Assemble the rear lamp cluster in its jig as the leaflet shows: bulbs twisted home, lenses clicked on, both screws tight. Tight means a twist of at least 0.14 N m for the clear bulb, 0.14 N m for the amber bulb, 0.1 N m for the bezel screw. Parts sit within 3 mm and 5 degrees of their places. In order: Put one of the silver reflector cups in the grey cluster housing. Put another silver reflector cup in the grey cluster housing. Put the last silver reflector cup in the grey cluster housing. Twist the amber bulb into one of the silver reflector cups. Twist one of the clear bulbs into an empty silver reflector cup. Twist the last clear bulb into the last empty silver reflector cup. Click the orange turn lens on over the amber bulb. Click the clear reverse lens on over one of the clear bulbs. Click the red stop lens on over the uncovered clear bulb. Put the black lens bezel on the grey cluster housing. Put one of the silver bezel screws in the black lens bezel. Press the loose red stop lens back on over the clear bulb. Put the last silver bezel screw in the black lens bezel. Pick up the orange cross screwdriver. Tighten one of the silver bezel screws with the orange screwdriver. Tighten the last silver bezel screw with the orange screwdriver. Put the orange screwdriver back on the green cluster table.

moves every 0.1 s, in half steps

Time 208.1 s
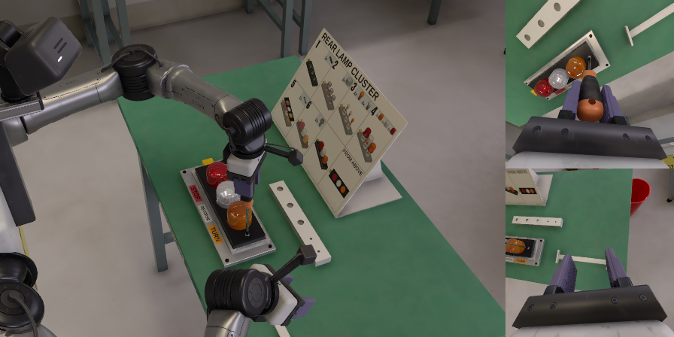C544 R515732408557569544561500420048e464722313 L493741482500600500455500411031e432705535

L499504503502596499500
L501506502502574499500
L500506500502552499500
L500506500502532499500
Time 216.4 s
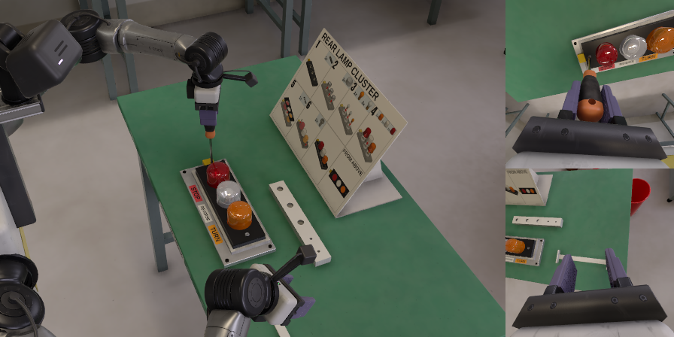C544 R515732408557569544561500420048e464723313 L470740538500600500484500401031e396704570

L500508500500622500500
L500508500500622500500
L500508500499622498500
L500508500499624498500
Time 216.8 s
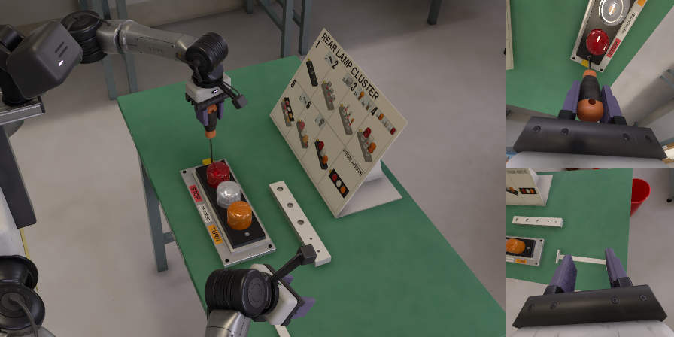C544 R515732408557569544561500420048e464724313 L470740538499600500414500449031e396704570

L501508502499624498500
L501508502499622498500
L500508500499622498500e499502503
Re497494499 L502508499501622497500e498500501
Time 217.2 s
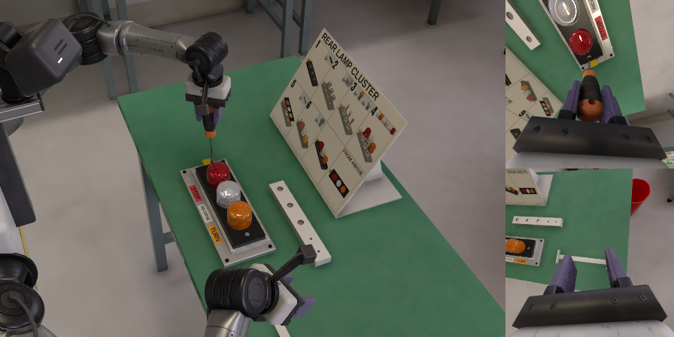C544 R515732408557569544561500420048e464723313 L470740538500600500406500535031e396706570

L502508499500622500500e500502500
L503508501500622500500e500510500
L502508499499618498500e500504500
L501508497499598498500e500502500
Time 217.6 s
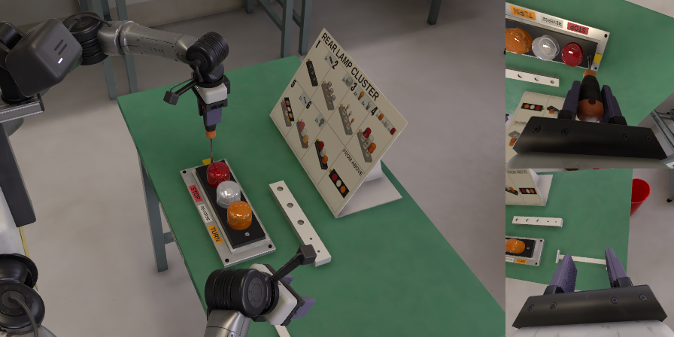C544 R515732408557569544561500420048e464723313 L470740538499600500465500594031e396706570

L501508497499576498500e502504499
L499508498499550498500e497510503
Re499494498 L500508500499530498500e499506503
L500508500499514498500
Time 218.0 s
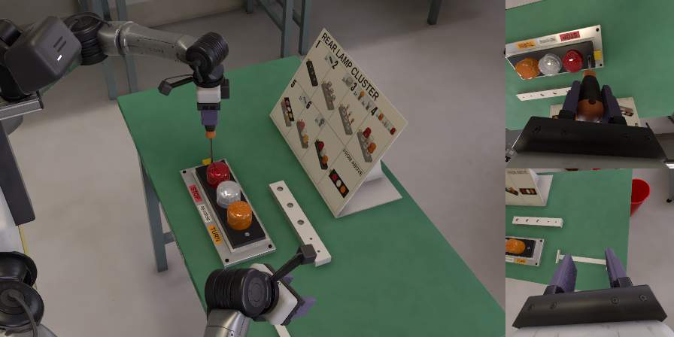C544 R515732408557569544561500420048e464722313 L470740538499600500497500600031e396706570

L502508499499506498500
L499508498501502497500
hold
hold
hold
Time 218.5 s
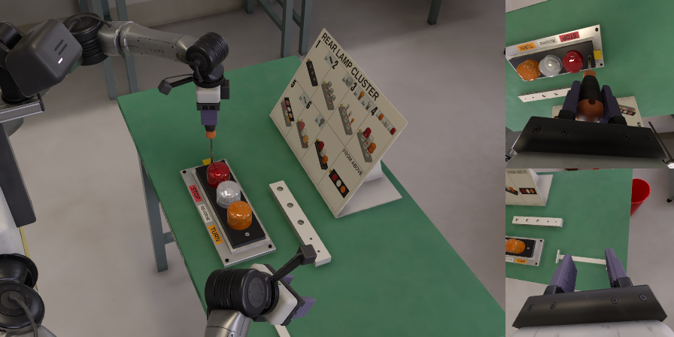C544 R516732408557569544561500420048e464723313 L470740538499600500499500600031e396706570

L502502499499496498500
L502496499499488498500
L500496500499468498500
L500496500499446498500
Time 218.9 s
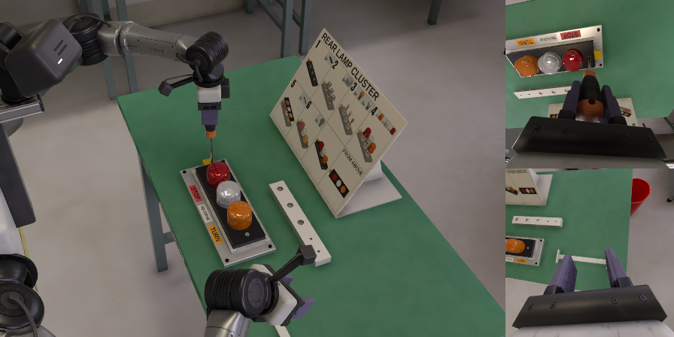C544 R515732408557569544561500420048e464723313 L470740538500600500488500599031e396706570

L500498500500420500500
L500498500500400500500
L500500500500392500500
L498500501500390500500
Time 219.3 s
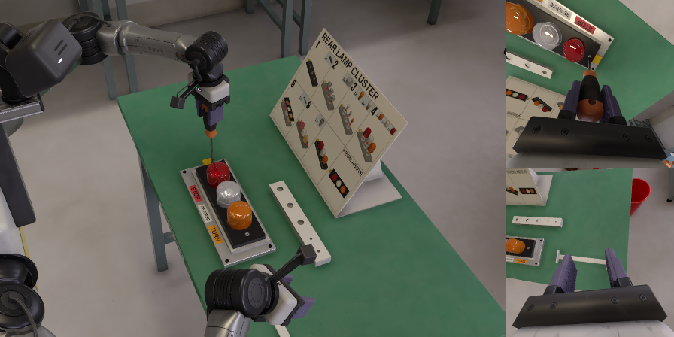C544 R515732408557569544561500420048e464723313 L470739538500600500429500570031e396706570

L497500499500388500500
L499498498500388500500e496492501
L500498500500388500500
L500500500500388500500
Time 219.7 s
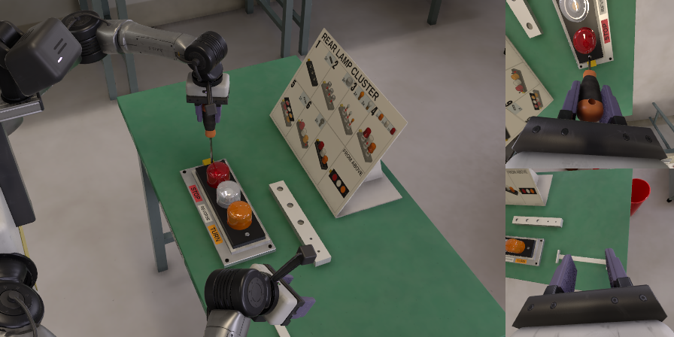C544 R515732408557569544561500420048e464722313 L470739538500600500400500496031e396704570

L500502500500388500500
L500500500500388500500e496494501
L500500500500388500500
L500498500500388500500
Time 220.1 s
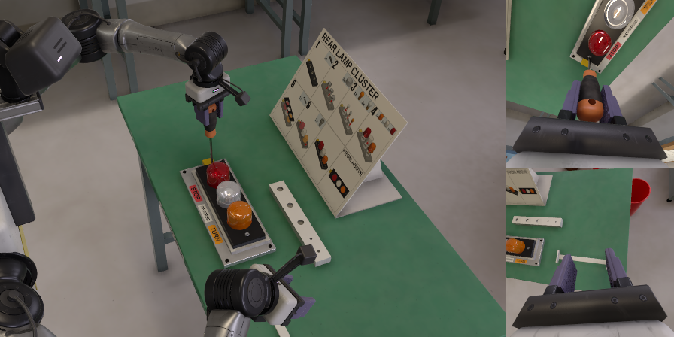C544 R515732408557569544561500420048e464722313 L470740538500600500435500424031e396704570

L499500498500388500500
L501498497500388500500e501490497
L502498499500388500500
L501498502500388500500
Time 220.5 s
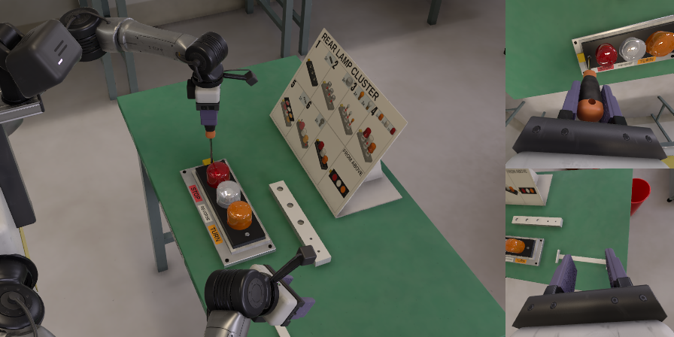C544 R515732408557569544561500420048e464723313 L470740537500600500510500401031e396703570

L500498500500388500500
L502502499500388500500
L502500499502388499500
L500500500500388500500
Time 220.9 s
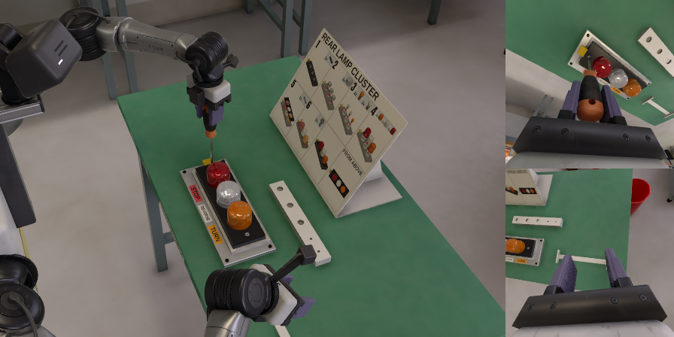C544 R515732408557569544561500420048e464723313 L470739538500600500580500440031e396702570

L500500500500388500500e498492501
L500500500500390500500
L502498499500408500500
L500500500500430500500
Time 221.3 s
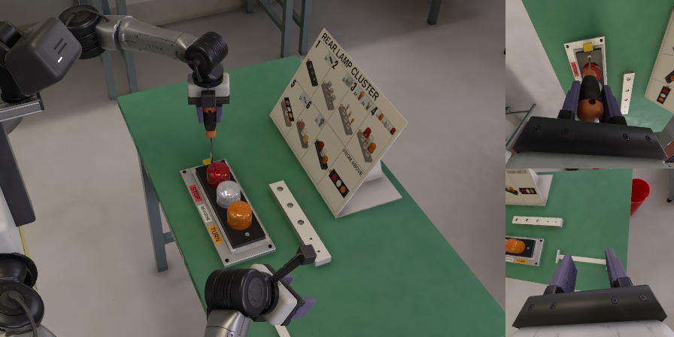C544 R515732408557569544561500420048e464722313 L471739537500600500599500512031e396701570

L501500502500454500500
L501500502500474500500
L500500500500488500500
hold
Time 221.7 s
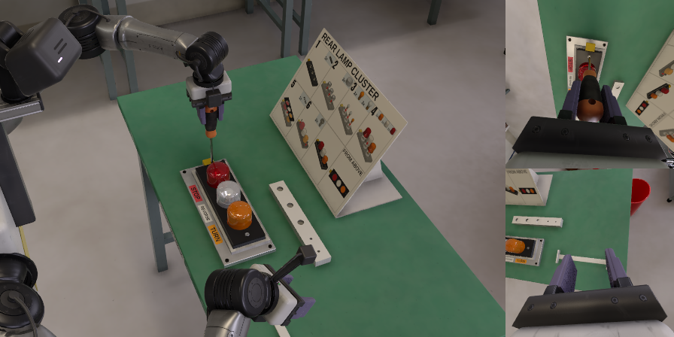C544 R515732408557569544561500420048e464722313 L471739538500600500594500535031e396701570

L500500500500498500500
hold
hold
hold
L500504500
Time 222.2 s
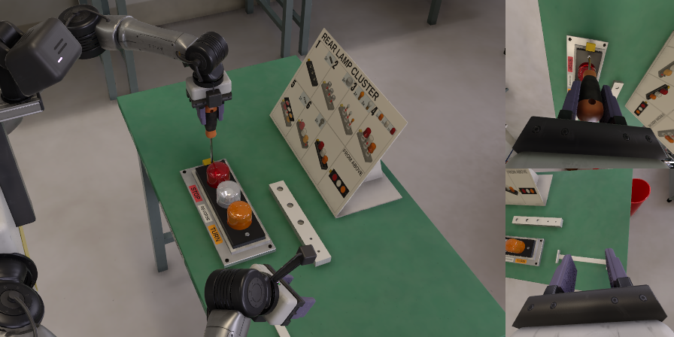C544 R515732408557569544561500420048e464722313 L471740538500600500593500536031e396701570

L500508500500502500500
L500508500500514500500
L500506500500530500500
L500506500500542500500
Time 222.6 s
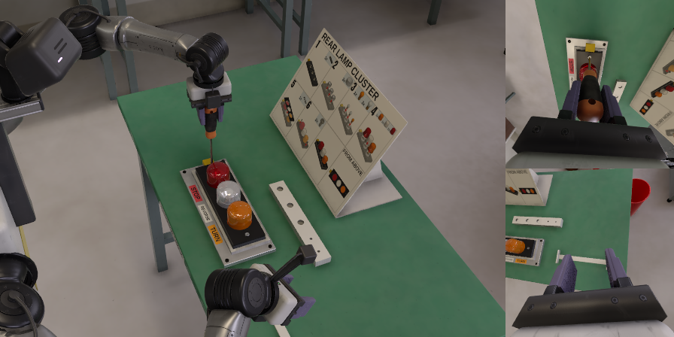C544 R515732408557569544561500420048e464722313 L471740538500600500597500526031e396701570

L500504500499552498500
L500504500499566498500e498498501
L500504500500578500500
L499504498500594500500
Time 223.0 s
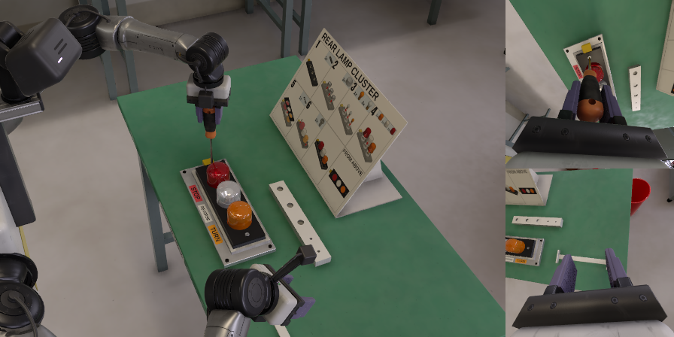C544 R515732408557569544561500420048e464722313 L471740538499600500598500480031e396701570

L497504499499608498500
L498504501499614498500
L498504501500616500500
L498504501500616500500
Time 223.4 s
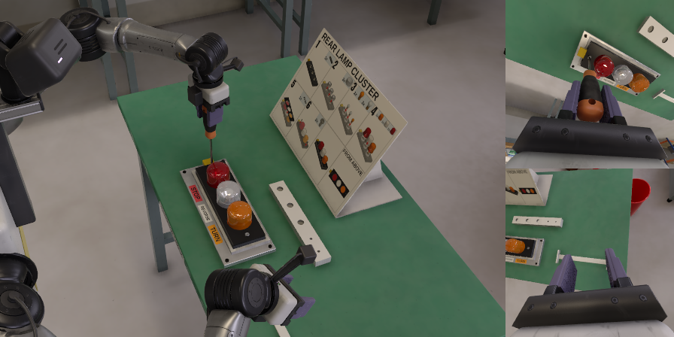C544 R515732408557569544561500420048e464722313 L470740538500600500554500416031e396703570

L498504501500616500500e498500501
L498504501500616500500
L498504501500616500500
L499504503500616500500
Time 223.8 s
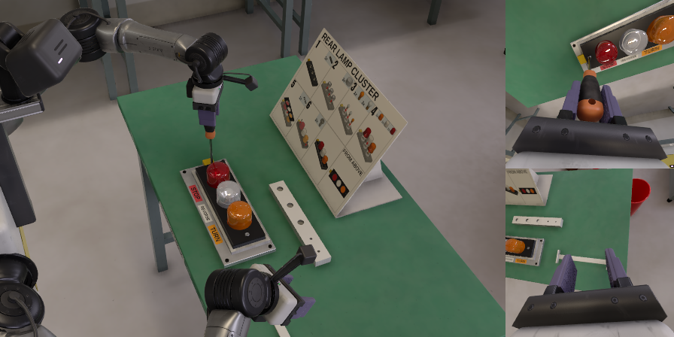C544 R515732408557569544561500420048e464723313 L470740538500600500473500404031e396704570

L499504503500616500500
L499504503500616500500
L501504502502618499500
L501504502502616499500e500500500
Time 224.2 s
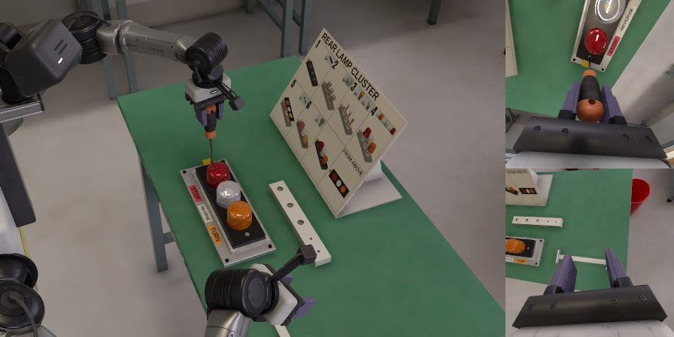C544 R515732408557569544561500420048e464723313 L470740538500600500410500456031e396705570

L501504502500616500500
L501504502500616500500
L501504502502616499500
L500504500501616497500
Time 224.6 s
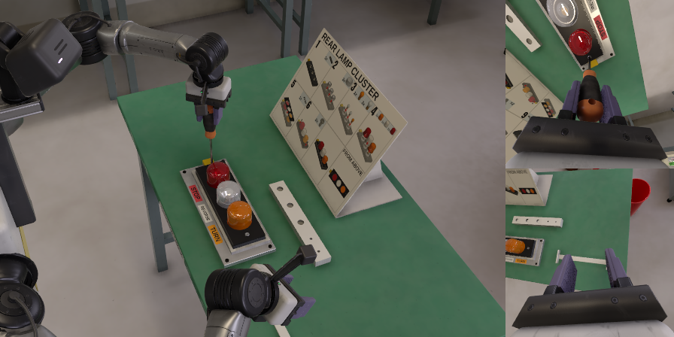C544 R515732408557569544561500420048e464723313 L470740538500600500407500538031e396706570

L500504500500616500500
L501504502500616500500e500500500
L500504500500612500500
L500504500502596499500
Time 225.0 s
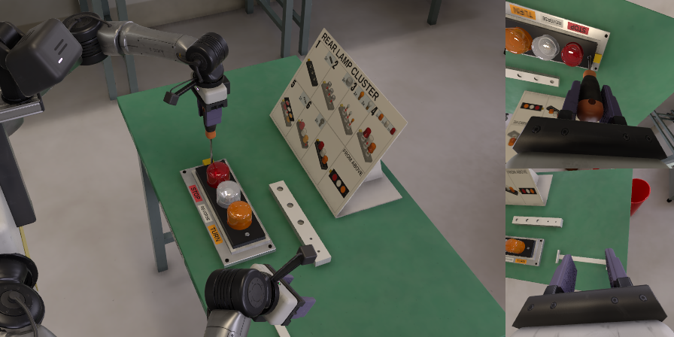C544 R515732408557569544561500420048e464723313 L470740538500600500465500594031e396706570

L500502500502572499500
L500498500500536500500
L500494500500504500500
L500494500500474500500
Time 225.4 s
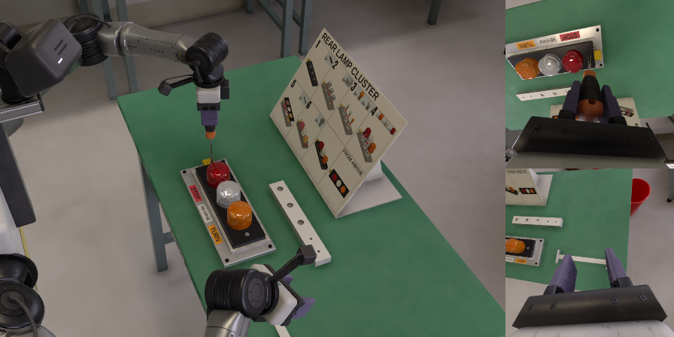C544 R515732408557569544561500420048e464723313 L470740538500600500495500600031e396706570

L500496500500448500500
L500498500500420500500
L500498500500400500500e496494501
L498500501500390500500
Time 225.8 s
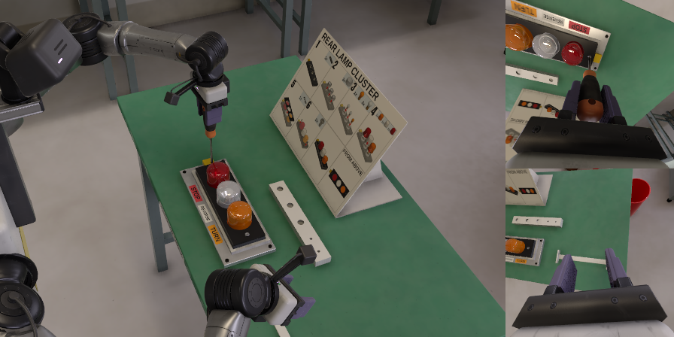C544 R515732408557569544561500420048e464722313 L470740538500600500444500583031e396706570

L498500501500388500500
L500500500500388500500
L500500500500390500500e496494501
L500500500500388500500
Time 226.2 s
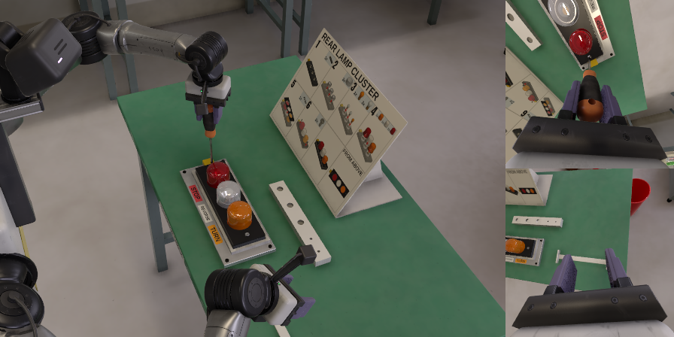C544 R515732408557569544561500420048e464722313 L470740538500600500401500516031e396705570

L500500500500388500500
L500498500500388500500
L500498500500388500500
L500498500500388500500e496492501
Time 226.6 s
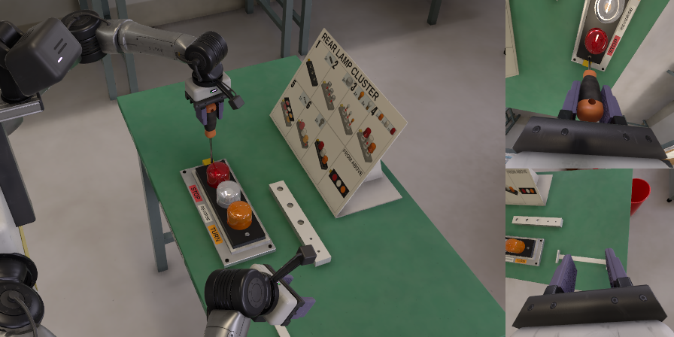C544 R515732408557569544561500420048e464722313 L470740538500600500421500439031e396704570

L500500500502388499500
L500500500502388499500
L499500498500388500500
L499500498500388500500e501490497
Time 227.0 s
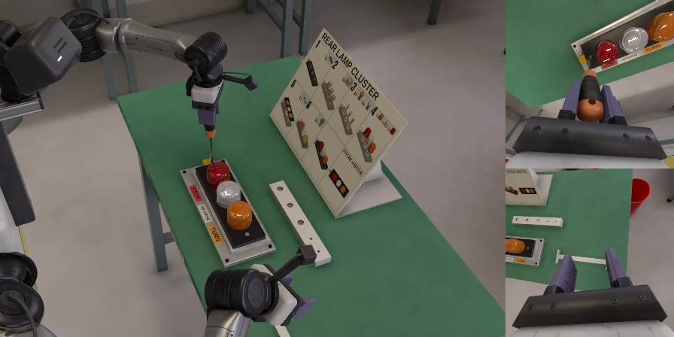C544 R515732408557569544561500420048e464722313 L470740538500600500490500400031e395703570

L502500499500388500500
L502498499500388500500
L500498500500388500500
L500500500500388500500
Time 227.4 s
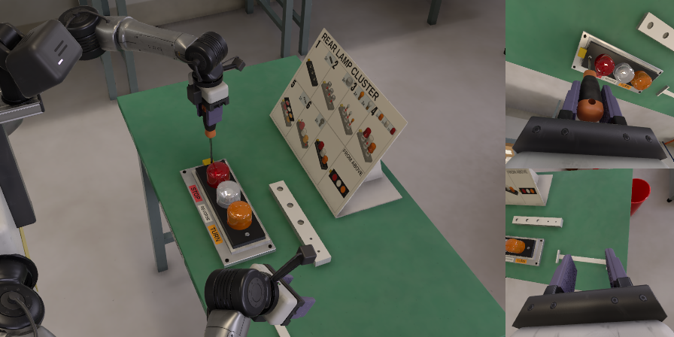C544 R515732408557569544561500420048e464723313 L470740538500600500566500425031e396702570

L500500500500388500500
L503500501500388500500
L503500501500392500500e498492501
L500498500500410500500
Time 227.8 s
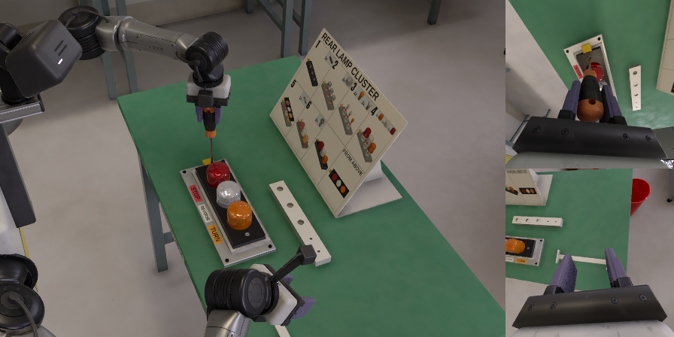C544 R515732408557569544561500420048e464723313 L470740538500600500600500496031e396701570

L500498500500430500500
L500502500500454500500
L500500500500474500500
L500500500500488500500
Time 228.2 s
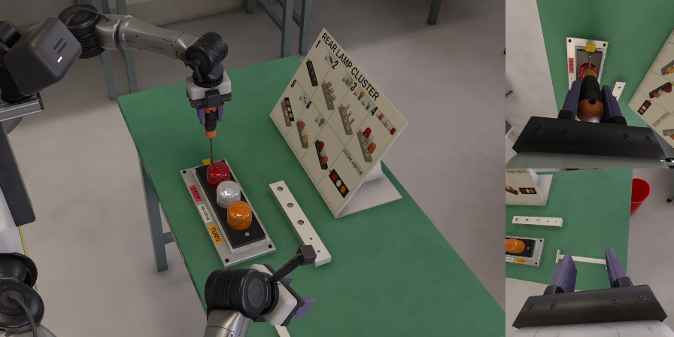C544 R515732408557569544561500420048e464722313 L470740538500600500595500533031e395700570

L500498500500494500500
hold
hold
hold
L502504499
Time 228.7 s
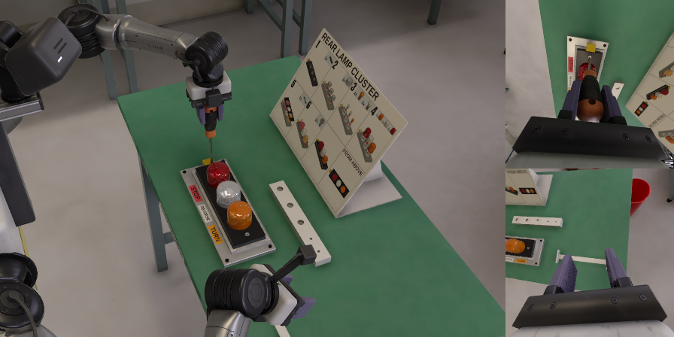C544 R515732408557569544561500420048e464722313 L470740538500600500594500535031e395700570

L502510499500502500500
L500508500500514500500
L500506500500530500500
L500506500500542500500
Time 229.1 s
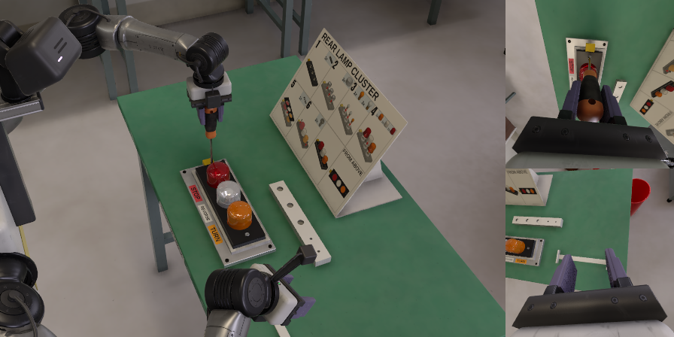C544 R515732408557569544561500420048e464722313 L471740538499600500597501525031e396701570

L500506500500552500500
L500504500499564498500
L500504500499578498500e498500501
L500504500501594497500
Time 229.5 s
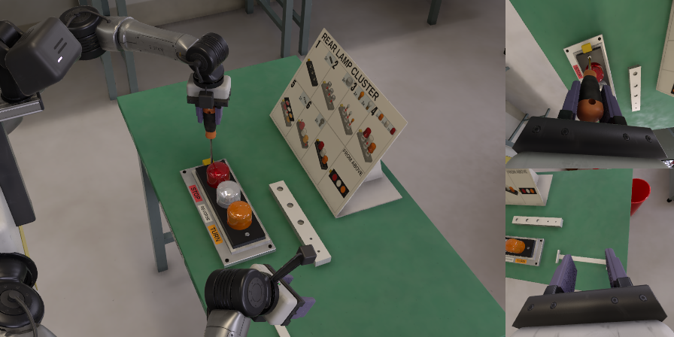C544 R515732408557569544561500420048e464722313 L470740538499600500598500480031e396701570

L498504501502608499500
L498504501502616499500
L498504501500616500500
L498504501500616500500
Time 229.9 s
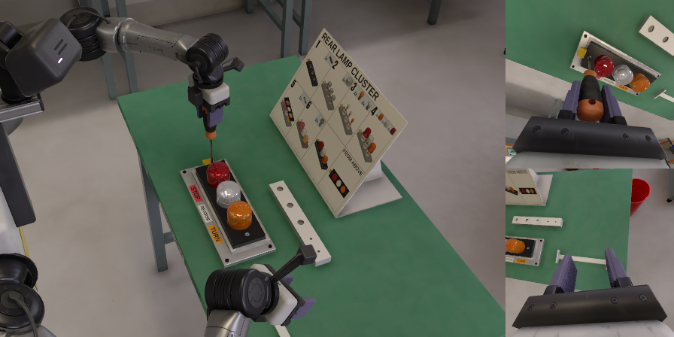C544 R515732408557569544561500420048e464722313 L470740538500600500553500416031e396703570

L498504501500616500500e500500500
L498504501500616500500
L499504503500616500500
L499504503500616500500
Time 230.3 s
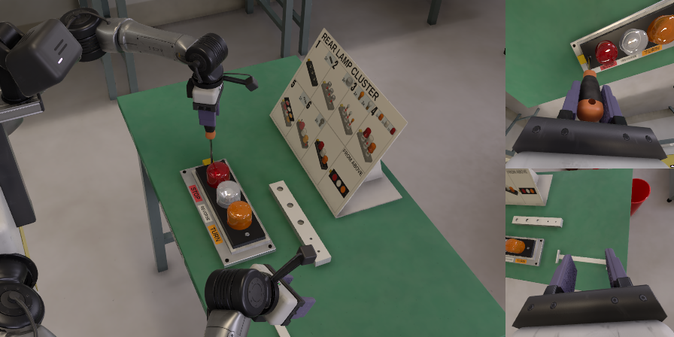C544 R515732408557569544561500420048e464723313 L470740538500600500473500404031e396703570

L499504503500616500500
L501504502502616499500
L501504502502616499500
L501504502502616499500e500498500
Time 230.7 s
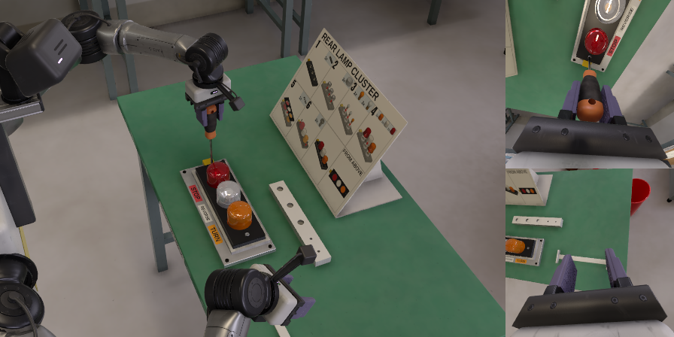C544 R515732408557569544561500420048e464723313 L470741538499600500410499456031e396705570

L501504502500616500500
L501504502499616498500
L501504502501616497500
L500504500501616497500
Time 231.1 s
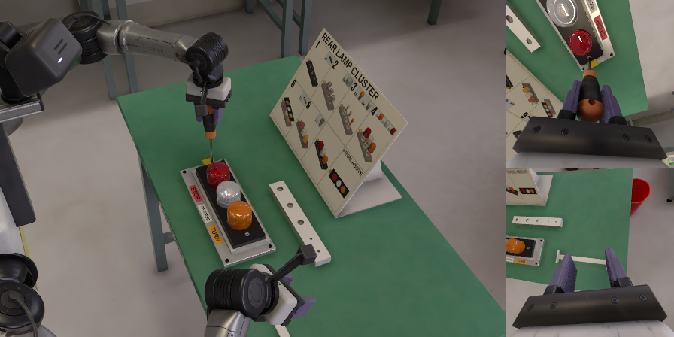C544 R515732408557569544561500420048e464722313 L470741538500600500407500538031e396705570

L500504500502616499500
L503504501500616500500
L503504501500614500500e498500501
L500504500502596499500
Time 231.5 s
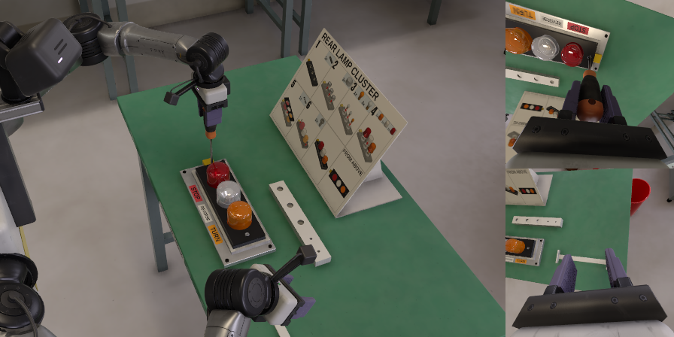C544 R515732408557569544561500420048e464722313 L470741538499600499466500594031e396706570

L500502500501572497500
L500498500
L500494500500504500500
L500494500502472499500
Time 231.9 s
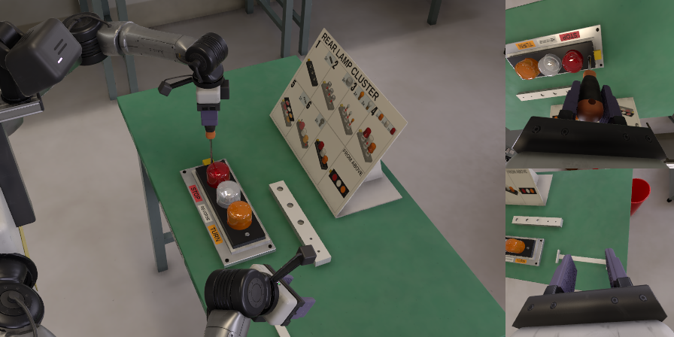C544 R515732408557569544561500420048e464722313 L470740538500600500495500600031e396706570

L500496500500448500500
L500498500500420500500
L500500500500400500500
L500500500500390500500
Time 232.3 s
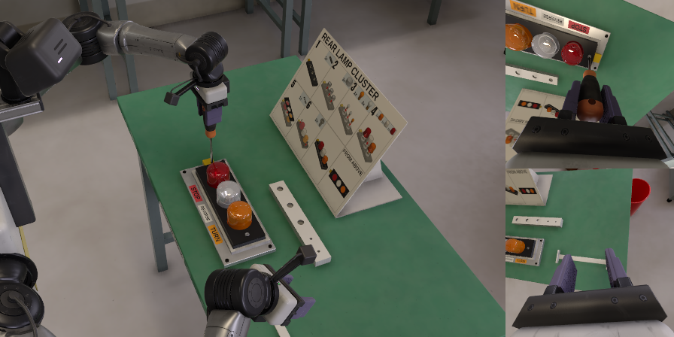C544 R515732408557569544561500420048e464722313 L470740538500600500444500583031e396705570

L498500501500388500500e496494501
L498500501500388500500
L500498500500388500500
L500498500499388498500
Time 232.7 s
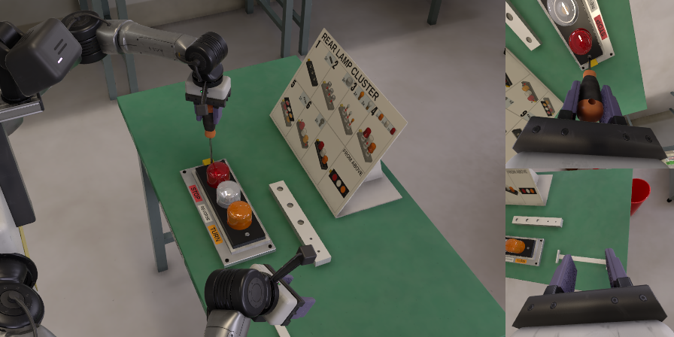C544 R515732408557569544561500420048e464722313 L470740538500600500401499516031e396705570

L500498500499390498500e496492501
L500500500500388500500
L500500500500388500500
L499500498500388500500
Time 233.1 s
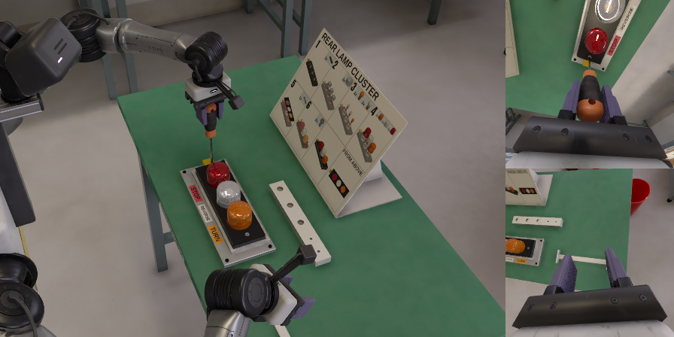C544 R515732408557569544561500420048e464722313 L470740538500600500421500439031e396704570

L499500498500388500500
L500500500500388500500e501488497
L502500499500388500500
L500498500500388500500
